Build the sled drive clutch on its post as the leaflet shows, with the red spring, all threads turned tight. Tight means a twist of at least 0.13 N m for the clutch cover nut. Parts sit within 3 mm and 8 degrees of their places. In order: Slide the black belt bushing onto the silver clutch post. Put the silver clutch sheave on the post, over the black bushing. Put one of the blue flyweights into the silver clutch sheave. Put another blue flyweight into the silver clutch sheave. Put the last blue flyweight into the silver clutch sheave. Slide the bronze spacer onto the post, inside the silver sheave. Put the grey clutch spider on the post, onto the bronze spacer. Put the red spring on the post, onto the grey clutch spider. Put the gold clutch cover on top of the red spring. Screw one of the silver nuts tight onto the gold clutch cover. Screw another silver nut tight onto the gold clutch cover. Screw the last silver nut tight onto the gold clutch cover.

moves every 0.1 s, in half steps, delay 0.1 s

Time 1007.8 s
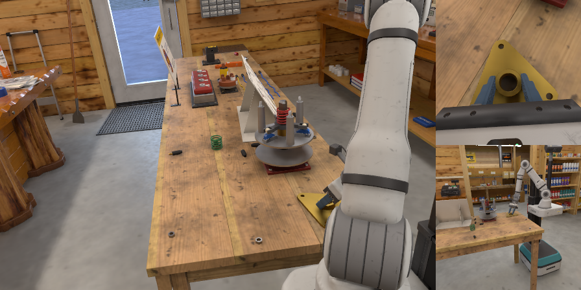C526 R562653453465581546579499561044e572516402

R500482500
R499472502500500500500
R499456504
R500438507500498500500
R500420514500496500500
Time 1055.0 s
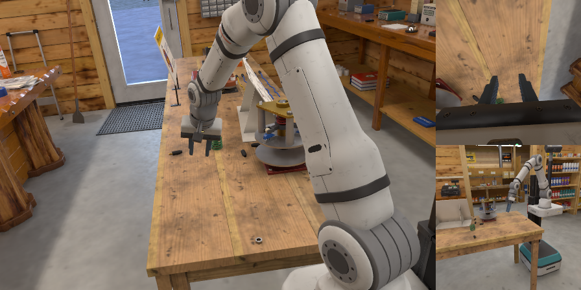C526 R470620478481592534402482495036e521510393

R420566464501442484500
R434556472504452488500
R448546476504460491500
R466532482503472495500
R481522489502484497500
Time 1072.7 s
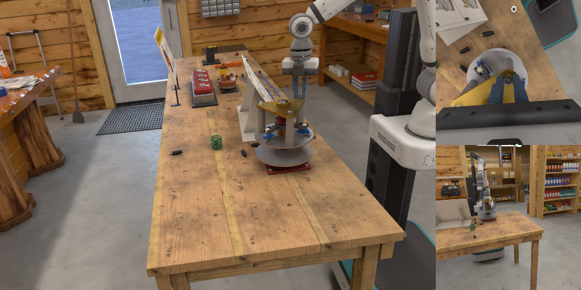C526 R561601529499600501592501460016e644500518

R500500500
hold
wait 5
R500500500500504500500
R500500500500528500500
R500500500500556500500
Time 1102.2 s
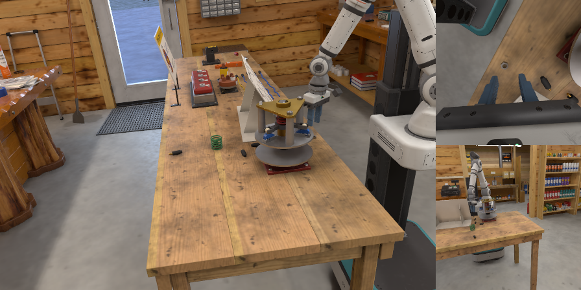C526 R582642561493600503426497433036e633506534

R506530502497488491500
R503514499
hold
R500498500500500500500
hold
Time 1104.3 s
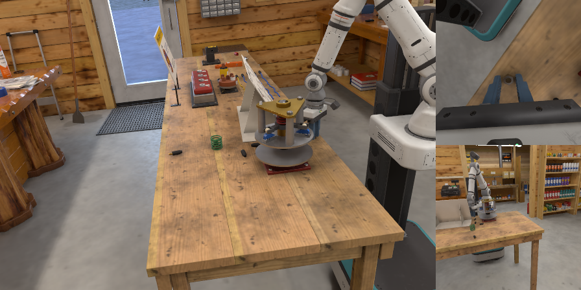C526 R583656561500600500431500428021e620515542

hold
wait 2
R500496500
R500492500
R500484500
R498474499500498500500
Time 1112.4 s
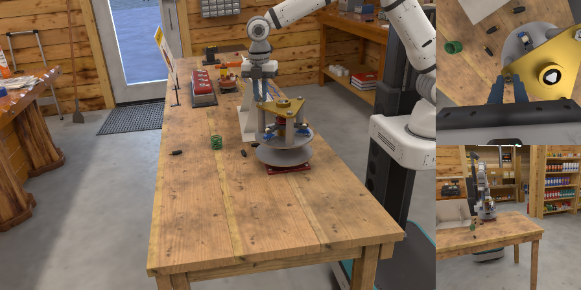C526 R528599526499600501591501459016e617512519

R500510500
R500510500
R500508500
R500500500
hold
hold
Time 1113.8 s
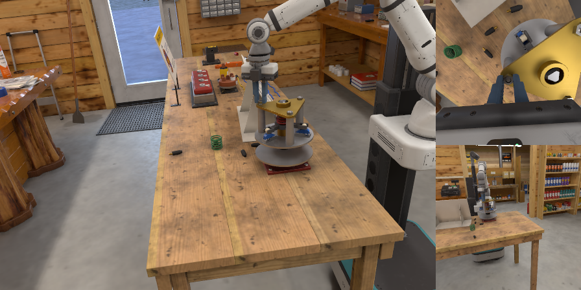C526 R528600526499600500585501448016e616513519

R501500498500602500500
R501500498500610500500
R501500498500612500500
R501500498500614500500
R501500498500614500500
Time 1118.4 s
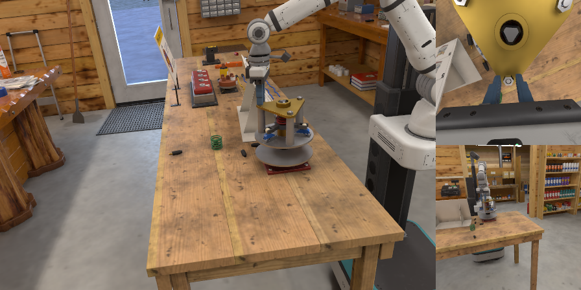C526 R528601526499600500479500402026e616513519

R500500500500388500500
R500500500500388500500
R500498500500388500500
R500500500500388500500
R500500500500390500500
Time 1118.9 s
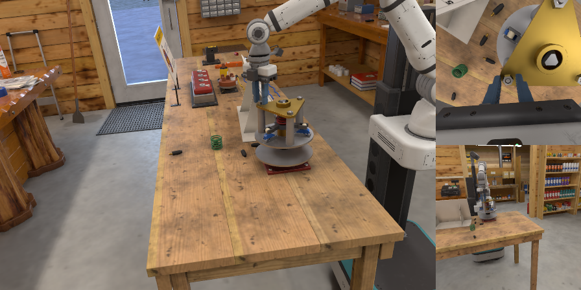C526 R528601526499600500571501430026e616513519

R500500500500390500500
R500500500500388500500
R500500500500388500500
R500500500500388500500
R501498498500400500500
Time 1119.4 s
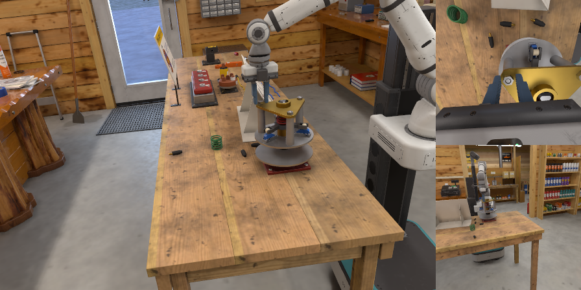C526 R528601526499600500598501522026e616513519

R500500500500420500500
R500500500500446500500
R500500500500474500500
hold
hold
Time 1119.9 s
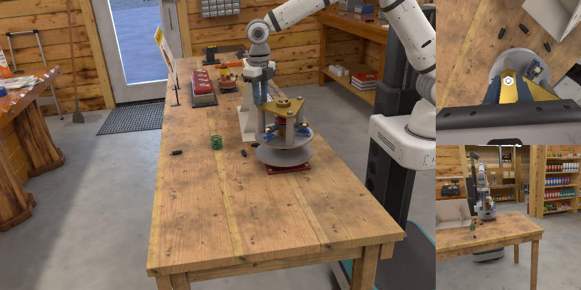C526 R528601526499600500574500567026e616513519

R500500500500500500474
hold
hold
hold
hold
hold
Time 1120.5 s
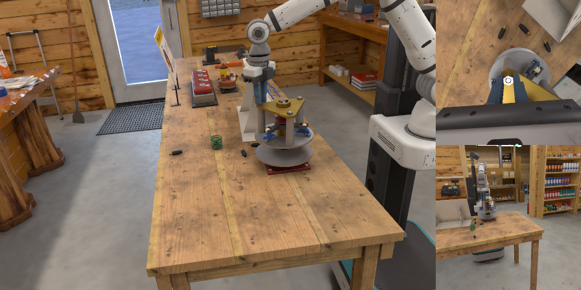C526 R528601526499600500574500567016e616513519

R500500500500506500500
R500500500500528500500
R500500500500554500500
R500500500500582500500
R500500500500600500500
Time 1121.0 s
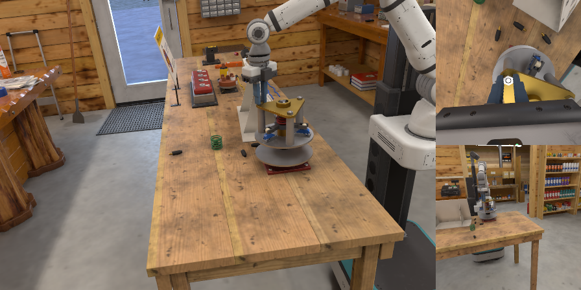C526 R528601526499600500589501546016e616513519

R500500500500608500500
R500500500500610500500
R500500500500612500500
R502500501500612500500
R502500501500612500500
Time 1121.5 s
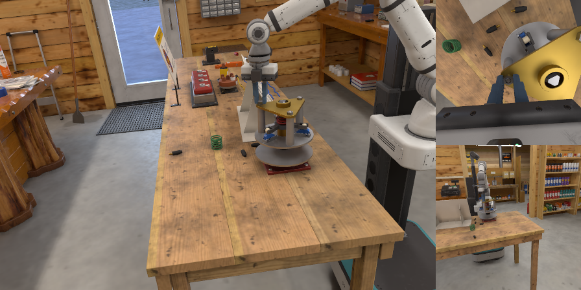C526 R528601526499600500588501452016e616513519

R502500501500612500500
R503500499500612500500
R503500499500610500500
R503500499500610500500
R501500498498612499500
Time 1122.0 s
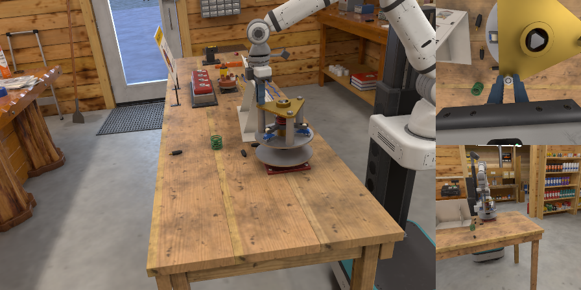C526 R528601526499600501508501400016e616513519

R501500498498612499500
R501500498500612500500
R501500498500610500500
R501500498500610500500
R501500498500612500500
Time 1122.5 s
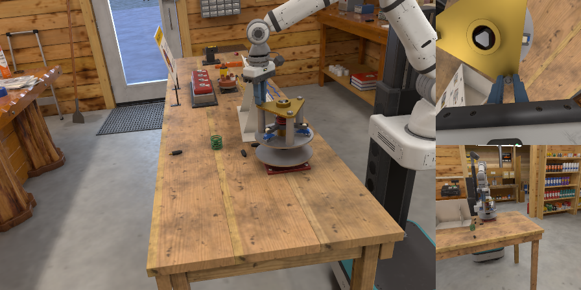C526 R528601526499600501421500439016e616513519

R501500498500612500500
R501500498500612500500
R501500498500612500500
R499500497500612500500
R499500497500610500500
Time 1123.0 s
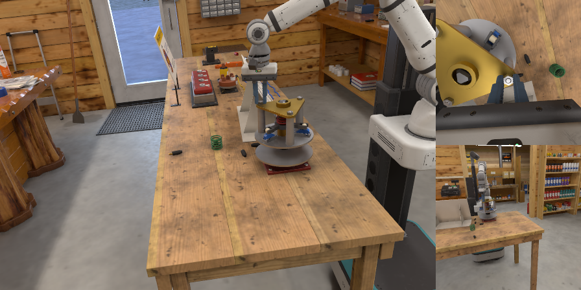C526 R528601526499600501406499534016e616513519

R499500497500610500500
R501500498500608500500
R501500498500592500500
R501500498500570500500
R500500500500540500500
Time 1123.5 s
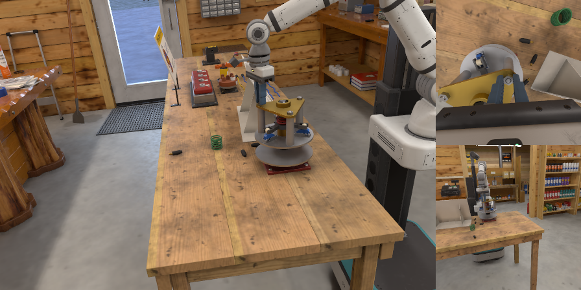C526 R528601526500600500468500595016e616513519

hold
hold
hold
R500500500500500500510
hold
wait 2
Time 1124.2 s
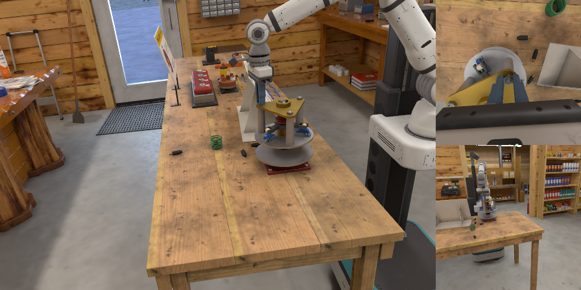C526 R528601526500600500479500598018e616513519

hold
hold
R500500500500486500500
R500500500500460500500
R500500500500432500500
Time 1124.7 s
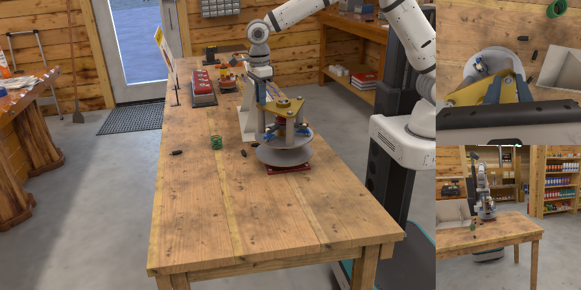C526 R528601526500600500472500596026e616513519

R499500497500408500500
R499498497500394500500
R500498500500388500500
R502500501500388500500
R502500501500388500500
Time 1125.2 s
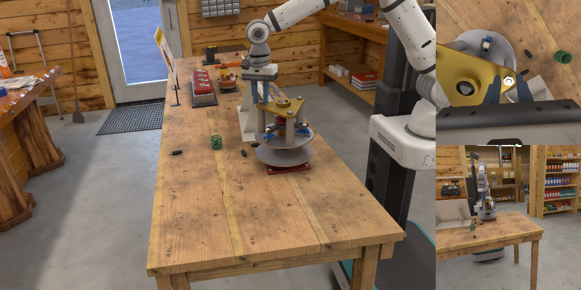C526 R528601526499600501409499541026e616513519

R500500500498390499500
R500500500498390499500
R500500500500388500500
R500500500500388500500
R500498500500388500500
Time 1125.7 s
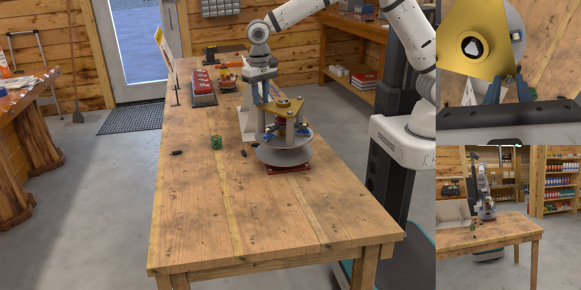C526 R528601526499600501416500446026e616513519

R500500500500390500500
R500500500500390500500
R500500500500388500500
R498500499500388500500
R500500500500388500500
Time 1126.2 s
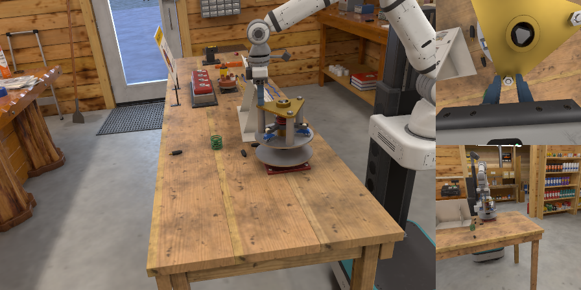C526 R528601526499600500500500400026e616513519

R501500498500388500500
R500500500500388500500
R500498500500390500500
R500498500501390498500
R500500500500388500500
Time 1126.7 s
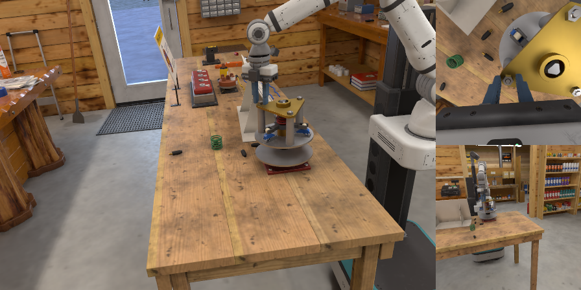C526 R528601526499600500584501445026e616513519

R500502500500388500500
R500500500500388500500
R500498500500388500500
R500500500500400500500
R500500500500420500500
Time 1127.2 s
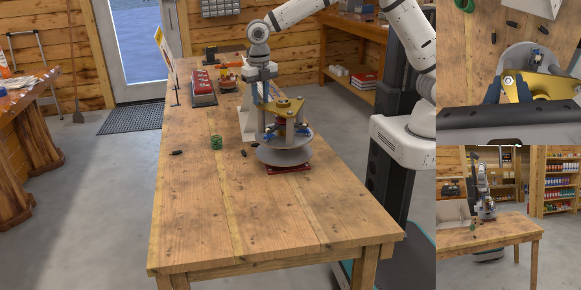C526 R528601526499600500591500540026e616513519

R500500500500446500500
R500500500500474500500
hold
hold
R500498500500502500474
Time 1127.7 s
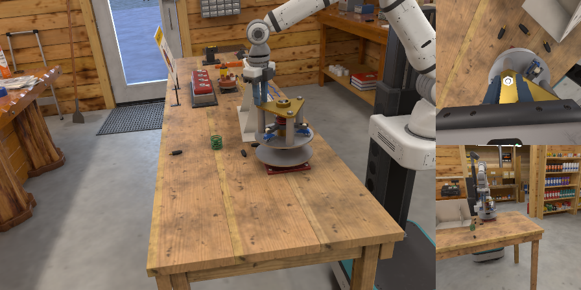C526 R528601526499600500574500568026e616513519

hold
R500500500500500500500
hold
R501500498500504500500
R501500498500526500500
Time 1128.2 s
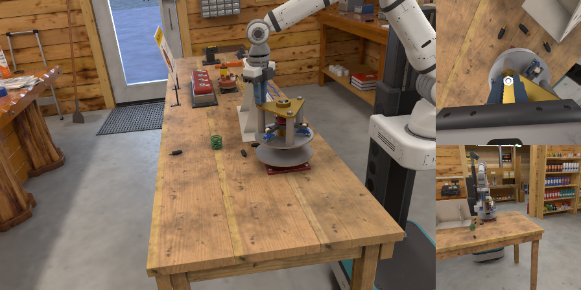C526 R528601526499600500574500567016e616513519

R501500498500554500500
R501500498500582500500
R501500498500600500500
R501500498500610500500
R501500498500612500500
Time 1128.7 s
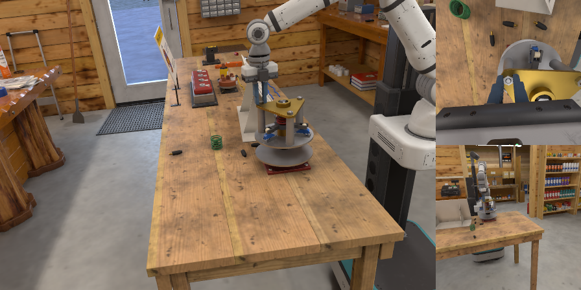C526 R528601526499600500599501511016e616513519

R501500498500612500500
R501500498500612500500
R501500498500612500500
R501500498500612500500
R501500498500612500500
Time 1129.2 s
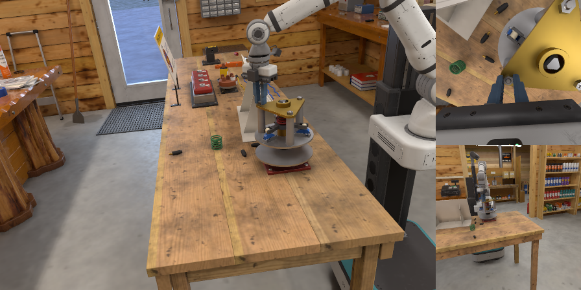C526 R528601526499600500563501422016e616513519

R501500498500612500500
R501500498500612500500
R501500498500612500500
R501500498500612500500
R501500498500612500500
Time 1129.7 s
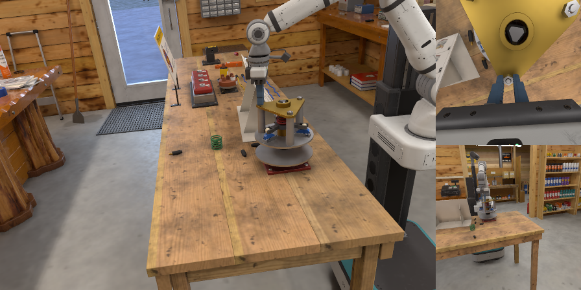C526 R528601526499600501469500405016e616513519

R501500498500612500500
R501500498500612500500
R501500498500612500500
R501500498500612500500
R501500498500612500500
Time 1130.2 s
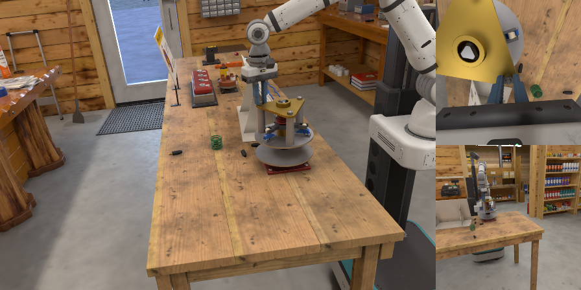C526 R528601526499600501403499474016e616513519

R501500498500612500500
R501500498500612500500
R501500498500612500500
R501500498500612500500
R501500498500608500500
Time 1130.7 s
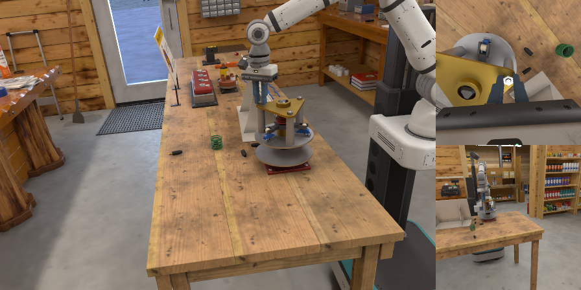C526 R528601526499600500426499567016e616513519

R501500498500592500500
R501500498500570500500
R501500498500538500500
R501500498500514500500
hold
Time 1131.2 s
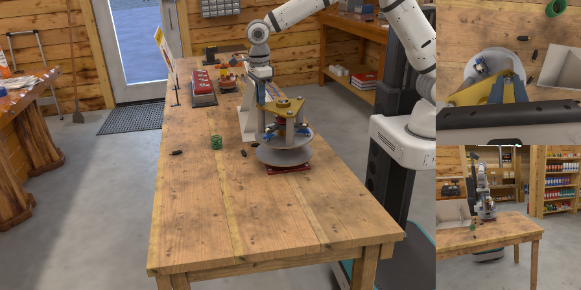C526 R528601526499600500479500598016e616513519

hold
R501500498500498500510
hold
hold
hold
R500500500500496500500
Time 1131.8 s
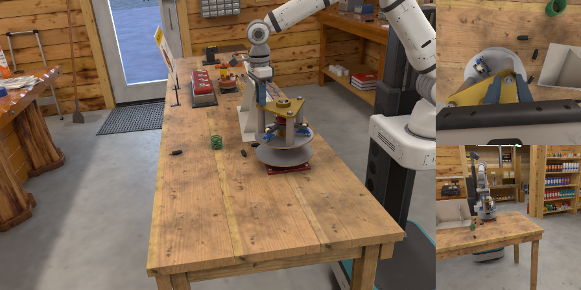C526 R528602526499600500479500598026e616513519

R499500502500474500500
R500500500500446500500
R500500500500418500500
R500500500500400500500
R500500500500390500500
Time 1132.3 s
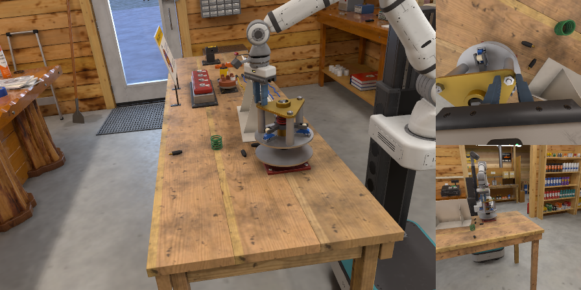C526 R528602526499600500439499580026e616513519

R500500500500388500500
R500498500500388500500
R500498500500390500500
R500500500498390499500
R500500500498388499500
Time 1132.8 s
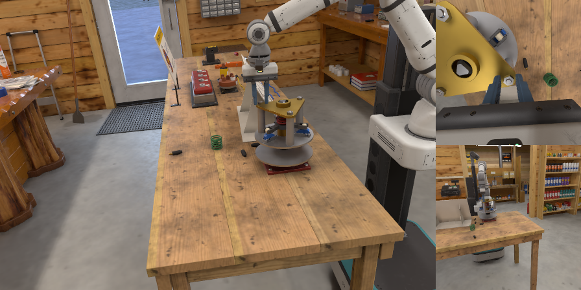C526 R528601526499600501400499493026e616513519

R500500500500388500500
R500500500500388500500
R501500498500388500500
R500500500500388500500
R500500500500390500500
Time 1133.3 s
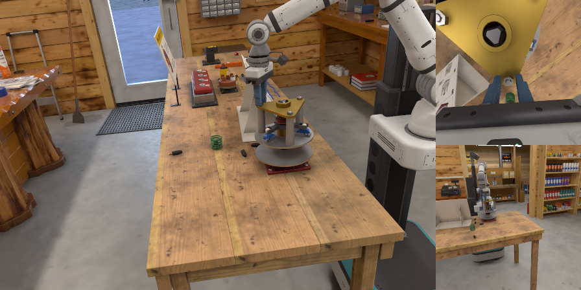C526 R528602526499600500452500412026e616513519

R500500500500390500500
R500500500500388500500
R500498500500388500500
R500498500500388500500
R500500500500390500500
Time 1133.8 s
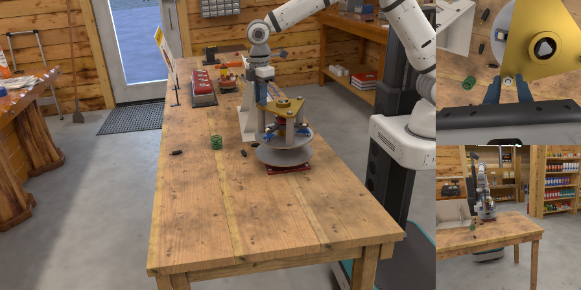C526 R528601526499600500547501412026e616513519

R500500500500390500500
R500500500500388500500
R500500500500388500500
R500500500500388500500
R500500500500388500500
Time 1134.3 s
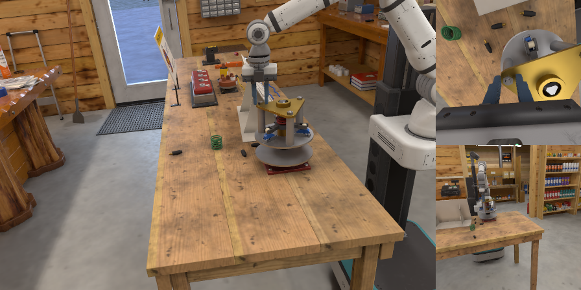C526 R528602526499600500600501492026e616513519

R500500500500392500500
R500500500500410500500
R500500500500432500500
R500500500500460500500
hold
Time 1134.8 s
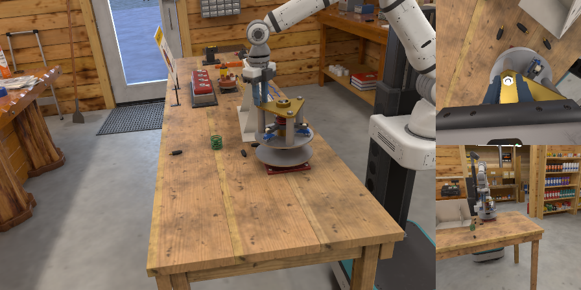C526 R528602526500600500576500565026e616513519

hold
hold
R501498498500500500474
hold
hold
R500500500
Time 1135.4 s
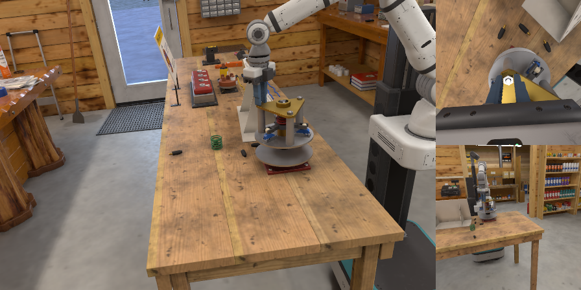C526 R528601526499600500574500567017e616513519

hold
hold
R500500500500516500500
R500500500500540500500
R500500500500568500500
R500500500500592500500
